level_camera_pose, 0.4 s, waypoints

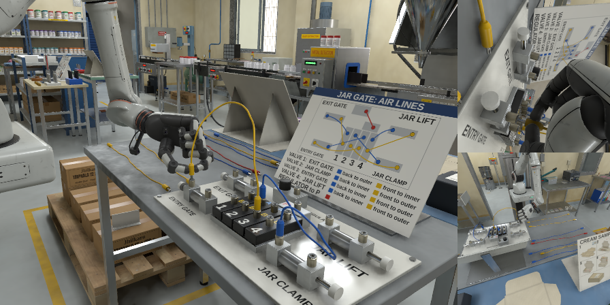R -82 303 832, 32 42 -85, 94 -4 34, 0, tips 25 51 155, 26 78 157, 10 64 89, -14 62 79, -32 60 72. Base. Camera 390, 1 29 96, 100 -2 0
R480576458532542415594496534000t500500500i500500500m500500500r500500500l500500500 B500500500

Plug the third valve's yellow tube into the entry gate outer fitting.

Rt502511495i502490494m500500499r499500499l500500499
